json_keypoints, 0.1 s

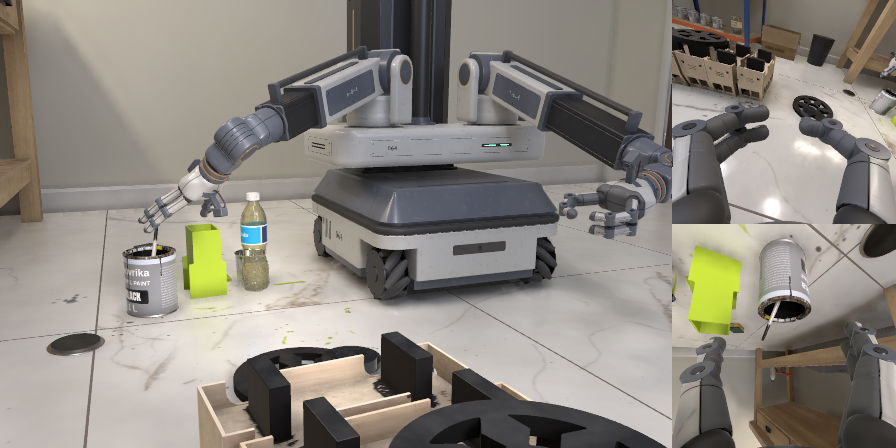R 190 -664 221, -62 -42 -67, 56 -83 0, 126, tips 0 -75 145, 12 73 147, -12 74 146. L 689 -79 266, 16 -96 -24, -97 -20 15, 29, tips 0 24 129, 12 -22 131, -12 -23 131. Camera 1467 -764 454, -93 32 -20, 33 94 0
{"right": {"points": [264.4, -614.0, 300.9, 149.5, -603.4, 220.7, 231.1, -724.6, 220.9], "thumb": [0.0, -75.4, 145.3], "index": [11.5, 73.4, 146.5], "middle": [-11.5, 73.7, 146.4]}, "left": {"points": [669.9, 35.5, 294.8, 665.2, -84.3, 270.1, 712.7, -74.6, 262.5], "thumb": [0.0, 23.6, 129.4], "index": [11.5, -22.3, 130.8], "middle": [-11.5, -22.8, 131.1]}}

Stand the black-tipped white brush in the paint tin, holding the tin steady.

{"right": {"points": [266.5, -613.8, 303.8, 151.5, -603.0, 223.9, 232.9, -724.3, 223.8], "thumb": [0.0, -75.8, 145.4], "index": [11.5, 73.5, 146.4], "middle": [-11.5, 74.1, 146.0]}, "left": {"points": [670.0, 35.7, 294.7, 665.3, -84.2, 270.0, 712.8, -74.4, 262.4], "thumb": [0.0, 23.9, 130.1], "index": [11.5, -22.4, 130.7], "middle": [-11.5, -22.9, 131.0]}}
